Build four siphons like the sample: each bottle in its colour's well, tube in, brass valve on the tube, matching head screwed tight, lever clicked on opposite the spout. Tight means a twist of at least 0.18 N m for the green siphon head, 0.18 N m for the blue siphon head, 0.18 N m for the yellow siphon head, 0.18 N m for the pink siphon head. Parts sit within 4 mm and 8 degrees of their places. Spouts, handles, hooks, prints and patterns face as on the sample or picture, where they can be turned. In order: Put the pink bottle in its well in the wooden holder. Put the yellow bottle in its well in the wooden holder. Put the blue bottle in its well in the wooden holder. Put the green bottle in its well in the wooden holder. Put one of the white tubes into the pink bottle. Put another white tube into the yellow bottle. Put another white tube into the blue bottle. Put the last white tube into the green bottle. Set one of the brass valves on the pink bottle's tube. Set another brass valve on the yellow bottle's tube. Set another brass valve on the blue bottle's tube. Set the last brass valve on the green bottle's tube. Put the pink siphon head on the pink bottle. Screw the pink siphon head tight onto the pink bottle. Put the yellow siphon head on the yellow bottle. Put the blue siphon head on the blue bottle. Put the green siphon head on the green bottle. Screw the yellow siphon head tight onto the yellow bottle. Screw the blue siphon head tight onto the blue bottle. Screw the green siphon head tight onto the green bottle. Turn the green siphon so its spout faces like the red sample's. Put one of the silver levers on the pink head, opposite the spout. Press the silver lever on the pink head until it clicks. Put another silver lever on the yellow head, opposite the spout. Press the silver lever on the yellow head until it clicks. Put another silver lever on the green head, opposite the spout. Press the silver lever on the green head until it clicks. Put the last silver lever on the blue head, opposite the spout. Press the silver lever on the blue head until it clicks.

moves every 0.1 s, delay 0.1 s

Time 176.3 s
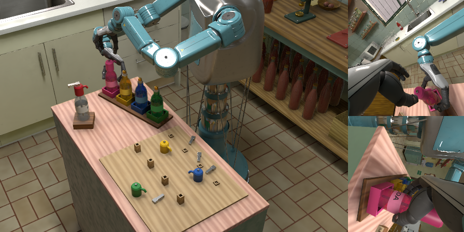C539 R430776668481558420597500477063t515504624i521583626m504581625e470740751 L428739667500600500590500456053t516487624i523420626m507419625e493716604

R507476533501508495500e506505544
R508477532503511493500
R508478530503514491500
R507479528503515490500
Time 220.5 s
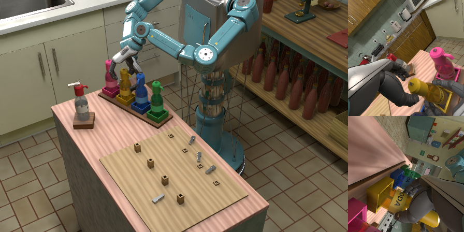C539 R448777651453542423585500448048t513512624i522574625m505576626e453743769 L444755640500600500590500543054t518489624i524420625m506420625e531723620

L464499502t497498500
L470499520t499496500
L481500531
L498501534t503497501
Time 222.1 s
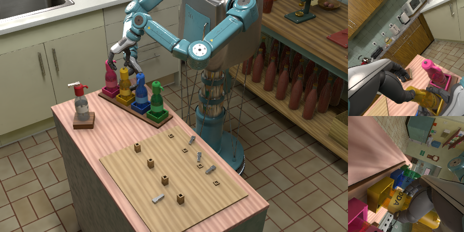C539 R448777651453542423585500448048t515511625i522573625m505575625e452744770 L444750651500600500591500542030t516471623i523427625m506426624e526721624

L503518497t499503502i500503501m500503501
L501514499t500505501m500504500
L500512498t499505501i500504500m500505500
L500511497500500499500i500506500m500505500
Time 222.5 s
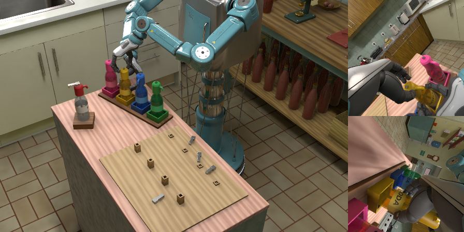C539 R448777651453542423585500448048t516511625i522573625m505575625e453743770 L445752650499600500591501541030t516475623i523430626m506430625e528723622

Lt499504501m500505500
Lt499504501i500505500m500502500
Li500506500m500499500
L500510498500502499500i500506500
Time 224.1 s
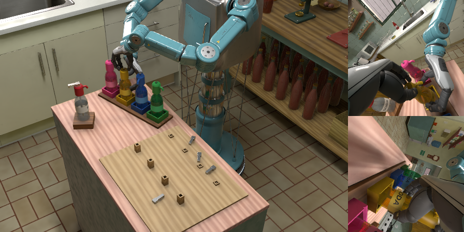C539 R448777651452542423585500447048t516511625i522573625m505575625e453744770 L446753651500600500587500451023t523474623i523438625m506435625e532720617

hold
Rt500522497i499487497m500493498 L500510497499483500500
R500501499499500499500t500507499i500496499m500497499 L499510497499469500500t491500500i500503499
Rt500499500i500501500m500501500 L499509497500476500500m500503499
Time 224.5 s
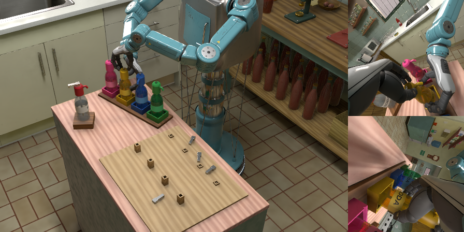C539 R448777651452542423585500447049t516511625i522574625m505575625e453744770 L446753651500600500593500464024t521475623i523438625m506434625e533720617

R500501500500499501500t500499500i500501500m500501500 Lt496498500i500501499
R499501500501499501500t501499500i500502500m500502500 Lt499497500
Rt501498500i500502500m500502500 Lt500497500
Rt500495500i500507500m500507500 L500509497500502500500
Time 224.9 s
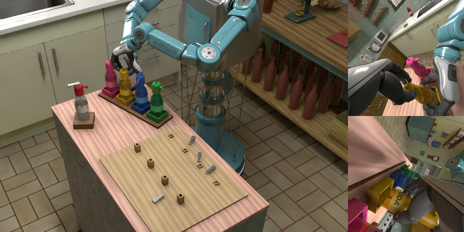C539 R448777651453542423585500448053t516509624i522576625m505577626e453743770 L446753651500600500597500477025t518476623i524439624m506434625e534721617

Rt500494500i500511500m500510500 L500509497500505500500t501497500
Rt499497500
Rt500501500i499505500
Li500501500
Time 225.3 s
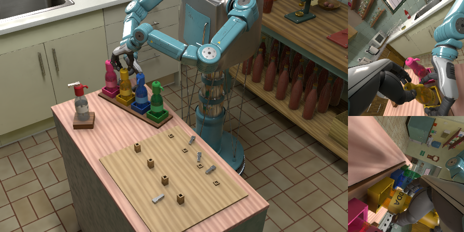C539 R448777651453542423585500448068t515504624i522587625m505587626e453743770 L446753650499600500596501473024t519476623i524439624m506434625e534721617

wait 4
R499501498
hold
hold
hold
R506495510 L500509498500508499500
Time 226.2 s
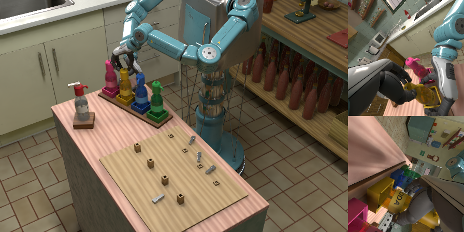C539 R448777651453542423585500448067t516505624i521587625m505588625e453743769 L446753650499600500596501473024t519476623i524439625m506434625e534721616

R512489521 L500509498500514499500
R517485527 L500509499500510500500
R520485524 L499509499500504500500
R524489510
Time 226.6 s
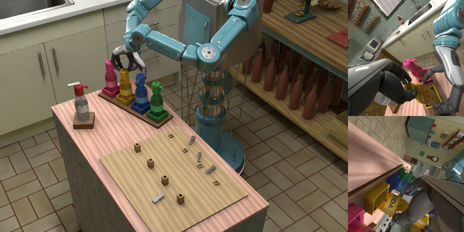C539 R453773658453542423585500448067t516505624i521587625m505588625e454745778 L446753650500600500592500461024t521476623i524439625m506435625e533720617

R526495493 L500509498t498498500
R523499483 L500509498500501500500t499499500i500501500m500501500
R520502479 L500509498500502500500t500501500i500499500m500499500
R519504474 L500509498500501499500t499502500i500499500m500498500
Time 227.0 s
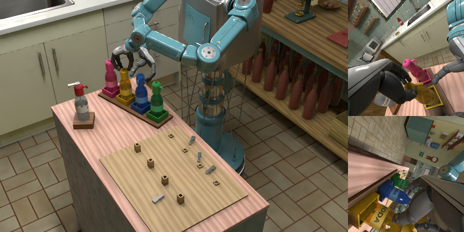C539 R463770658453542423585500448067t516505624i521587625m505588625e460751777 L446753651499600500591501460024t522475623i524439625m506435625e533720617

R520505470e518513469 L500509498500499499500t499503501i500498500m500498500
R513506472e514508472 Lt499504501i500497500m500497500
R504508476e507501478 L500506498500499500500t498508501i500492500m500492500
R495509479e500496481 L500498497500497500500t494516502i500483500m500487500
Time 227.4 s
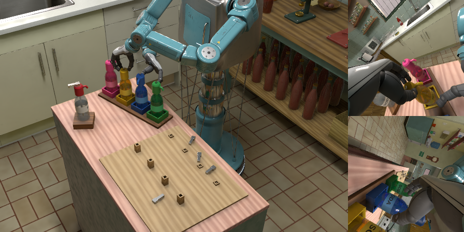C539 R471772647453542423585500448067t516505624i521587625m505588625e466756766 L446753650500600500591500459027t523476622i524436625m506432625e533720617

R490510480t500503500i500497500m500497500 L501490495500494500500t491519502i500486500m500490500
R489510481t500506500i500495500m500495500 L505484491500490501500t493512501
R491509484i500495500 L510484486500486500500t497500500
R494506491t499505500i500495500m500495500 L513488482500483500500t500494500e514492488
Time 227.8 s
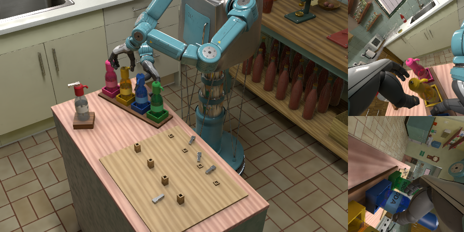C539 R467776638453542423585500448062t516508624i521585625m505585626e465754757 L447750648500600500595500468058t515493624i524421625m506420625e535719615

Rt500499500i500495500m500495500 L513490479500482500500
Ri500495500m500495500 L513491478500482500500
Ri500495500m500495500 L513492479500483500500t500498500
R500500500i500495500m500495500 L514494479500483500500
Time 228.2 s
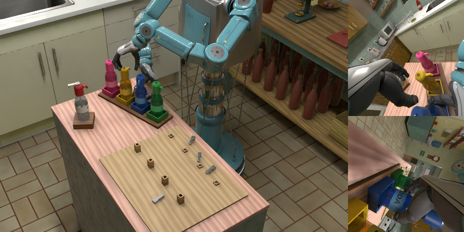C539 R466778635453542423585500448055t515510624i521579625m505580626e464752755 L452745641500600500599500490053t515488624i524420625m506420625e541716610

Ri500495500m499495500 L514497478500482500500
Ri501500500m499495500 L514502478500483499500
Ri500501500m500494500 L513507480500484499500
Rt500506500i500496499m500498499 L510514485500483500500
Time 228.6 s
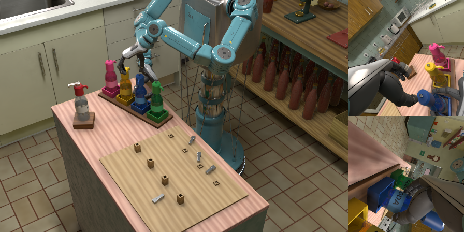C539 R466778635453542423585500448052t516507624i521575626m504573626e464752755 L458743630500600500598500519052t515487624i524420625m506420625e547716607

Rt500517499i499489498m500496498 L507519489499484500500
Rt501527497i499484497m500493497 L503520495499488500500
Rt501529496i499483496m500491497 L501518499500493500500
Rt501529495i500482496m501490497 L500511500500497500500
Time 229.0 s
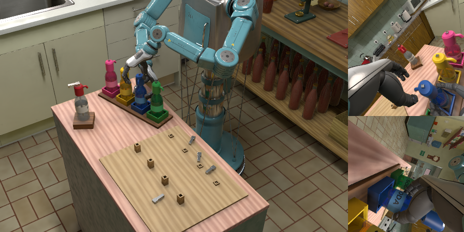C539 R466778635453542423585500448049t516509624i521574625m504572625e464752755 L461750625500600500592500540052t515487624i524420625m506420625e550719607

hold
hold
Ri499481495m500489497
hold
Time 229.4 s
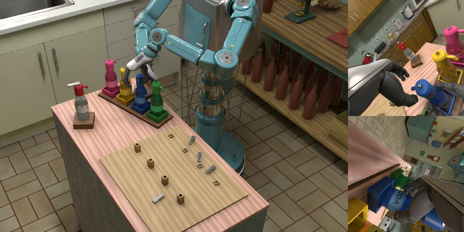C539 R466778635453542423585500448048t516510624i522574625m504573625e464752755 L461753625500600500590500543052t515487624i524420625m506420625e550721607

hold
R501500500
hold
R501499501
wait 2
